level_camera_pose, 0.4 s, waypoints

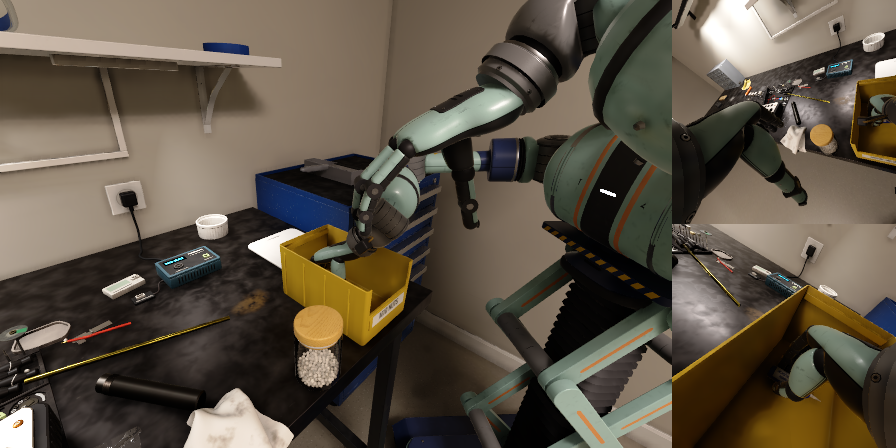R -13 417 541, -10 98 -15, -84 0 54, 18, tips 15 29 124, 21 63 125, 4 61 124, -12 60 121. L 92 130 305, 0 100 0, 100 0 2, 96, tips 15 12 123, 21 -106 124, 4 -106 125, -13 -107 122. Camera 1286, 1 42 91, 100 -3 0
R497604385490598485416500554018t500500500i500500500m500500500r500500500 L523532326500600500600500502096t500500500i500500500m500500500r500500500

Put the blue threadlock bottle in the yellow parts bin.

R497598385490598485416500554031t500492500i500508500m500512500r500512500 L509548334500600500599500485096
